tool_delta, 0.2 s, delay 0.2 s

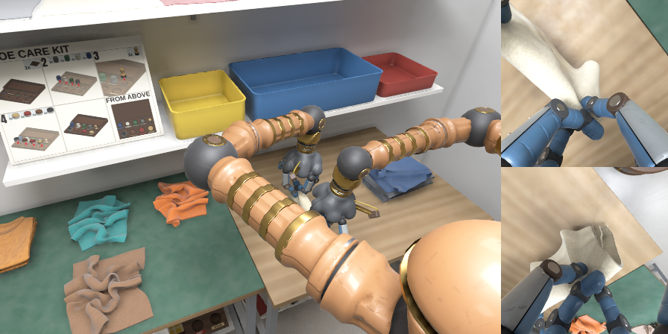R 221 766 647, -12 98 13, -94 -7 -34, 6, tips 0 -7 177, 139 0 161, 0 19 178, 20 0 142. L 165 766 792, -5 100 -5, -94 -6 -35, 5, tips 0 6 176, -21 0 142, 0 -19 178, -140 0 161. Base. Camera 920, 0 64 77, 100 -1 0

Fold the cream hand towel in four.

R506457538492500501494t500514491i500500500m500486493r500500500 L499457537491499500495t500487491i500500501m500513494r500500500 B500500500
